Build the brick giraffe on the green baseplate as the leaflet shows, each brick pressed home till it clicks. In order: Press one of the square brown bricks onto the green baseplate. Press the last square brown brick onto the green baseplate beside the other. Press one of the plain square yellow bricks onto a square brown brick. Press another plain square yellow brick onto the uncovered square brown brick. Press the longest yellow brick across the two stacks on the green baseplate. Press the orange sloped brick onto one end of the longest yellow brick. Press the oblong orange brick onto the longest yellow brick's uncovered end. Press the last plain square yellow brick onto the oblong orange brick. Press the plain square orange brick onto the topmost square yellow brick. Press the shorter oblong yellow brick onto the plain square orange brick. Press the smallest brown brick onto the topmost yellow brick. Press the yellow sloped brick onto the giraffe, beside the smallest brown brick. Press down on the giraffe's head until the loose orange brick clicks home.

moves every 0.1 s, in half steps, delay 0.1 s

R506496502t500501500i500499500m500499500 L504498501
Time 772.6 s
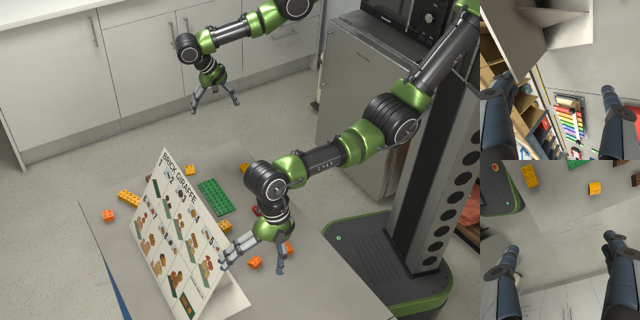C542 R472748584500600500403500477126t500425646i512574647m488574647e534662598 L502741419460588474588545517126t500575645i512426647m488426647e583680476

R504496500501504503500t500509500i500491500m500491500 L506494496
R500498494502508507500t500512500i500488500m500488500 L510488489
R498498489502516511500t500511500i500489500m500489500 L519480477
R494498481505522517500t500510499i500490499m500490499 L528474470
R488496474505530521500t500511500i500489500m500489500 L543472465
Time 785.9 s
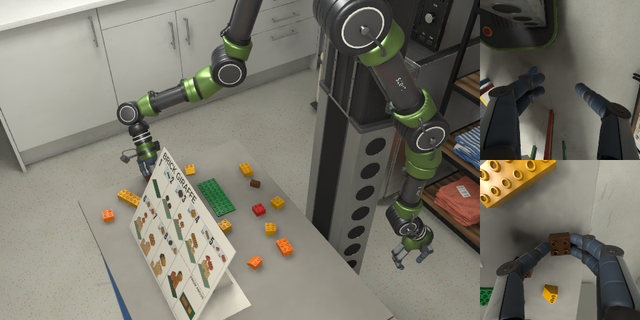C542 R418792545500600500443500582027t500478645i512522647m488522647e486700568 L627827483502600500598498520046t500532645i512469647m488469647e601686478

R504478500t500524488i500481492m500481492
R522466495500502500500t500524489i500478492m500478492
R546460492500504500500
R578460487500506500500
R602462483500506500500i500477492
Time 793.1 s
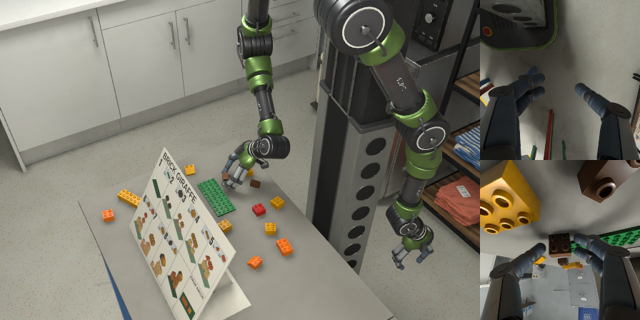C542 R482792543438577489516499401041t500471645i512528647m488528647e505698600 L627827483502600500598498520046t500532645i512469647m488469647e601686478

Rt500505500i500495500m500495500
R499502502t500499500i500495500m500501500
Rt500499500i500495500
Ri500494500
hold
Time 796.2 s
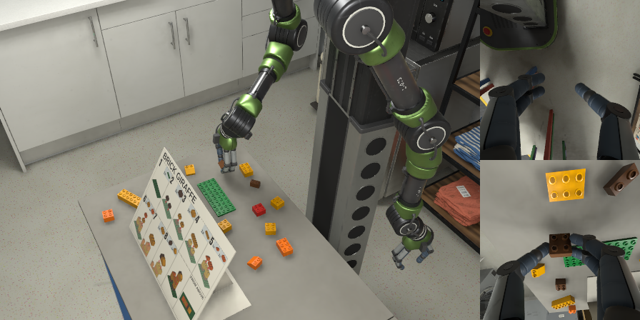C542 R478786554500600500548500412027t500478645i512523647m488522646e534695602 L627827483502600500598498520046t500532645i512469647m488469647e601686478

R478514545540464437500
R481518539543464439500
R484520528542466447500m500491497
R489524517536472458500
R494528508524482474500t500508498i500494499m500493498
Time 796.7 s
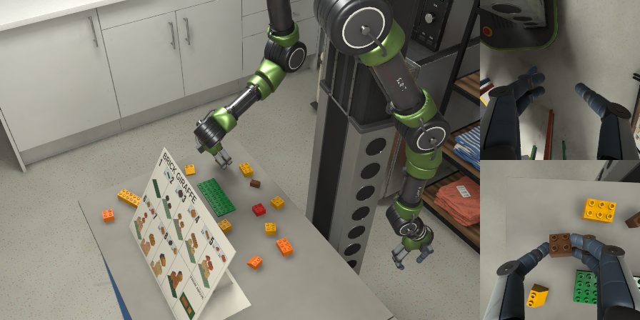C542 R476789561533590529566500425027t500478645i512523646m488522646e526701584 L627827483502600500598498520046t500532645i512469647m488469647e601686478

R498532504t500506498i500495499m500494498
R499524502
R500512500500500500500t500505499i500496499m500495499
Rt500502500i500499500m500498500
Rt500499500i500501500m500501501
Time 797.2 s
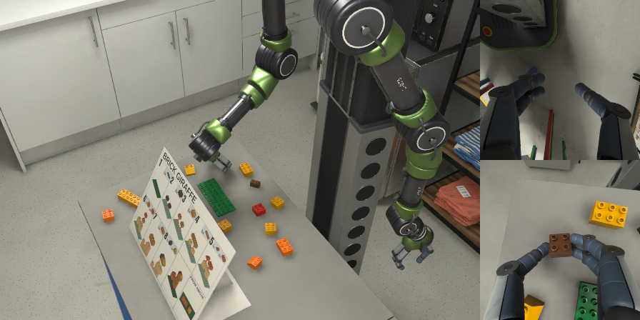C542 R476793562537586535569500428028t500477645i512523647m488522645e522702580 L627827483502600500598498520046t500532645i512469647m488469647e601686478

Rt500498500i500502500m500503501
Rt500497500i500504500m500504501
Rt500497500i500505500m500506501
Rt500492500i500507500m500511501
Rm500514501
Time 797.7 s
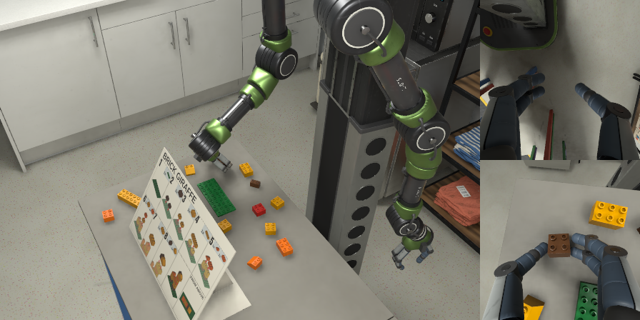C542 R476793562537586535569500428036t500472646i512528647m488523645e522702580 L627827483502600500598498520046t500532645i512469647m488469647e601686478

Rt500495500m500515502
Rm500514502
R500504500m500513502
hold
Rm500511502
Rm500511502
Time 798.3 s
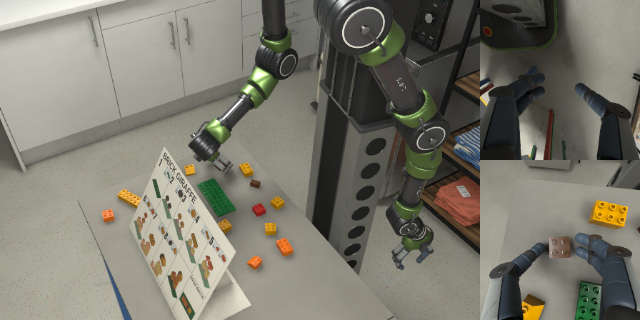C542 R475793562537586535569500428047t500468646i512532647m488532646e522702580 L627827483502600500598498520046t500532645i512469647m488469647e601686478

hold
Rm500511502
hold
R503500499
R503496499m500511503
R502486501
R502476501
R500466500m500496500
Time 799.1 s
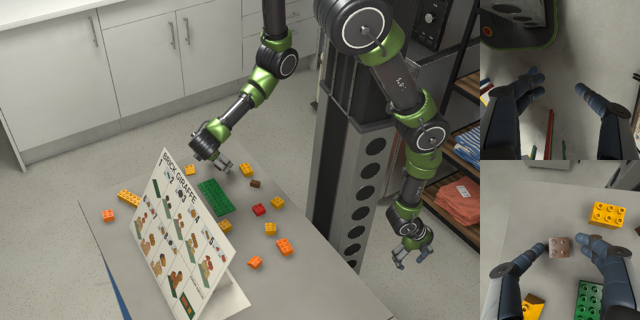C542 R476790562537586535569500427053t500468646i512532647m488542649e523702581 L627827483502600500598498520046t500532645i512469647m488469647e601686478

R500462500m500491499
R498462499m500490498
R499468502
R499480502
R500490500
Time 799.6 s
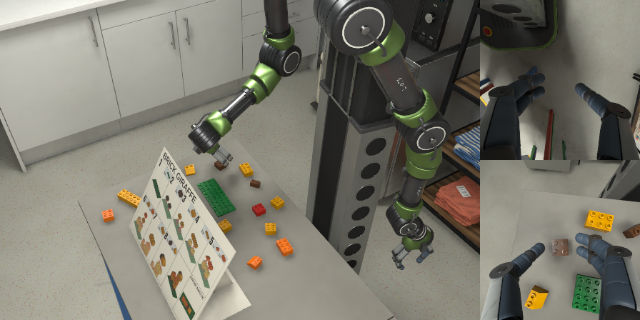C542 R476784562537586535569500427048t500468646i512532647m488532647e525702583 L627827483502600500598498520046t500532645i512469647m488469647e601686478

Rm500499500
hold
hold
R499498502491500509500
R501496503482502518500
R502490505472504531500
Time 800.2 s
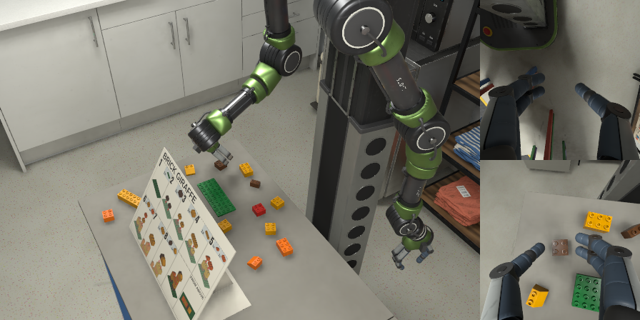C542 R476783562535588533569500427047t500468646i512532647m488532647e528701585 L627827483502600500598498520046t500532645i512469647m488469647e601686478

R504488506463504540500
R504486506460504545500
R505490504461504543500
R501498503467504535500
R500506500477502524500
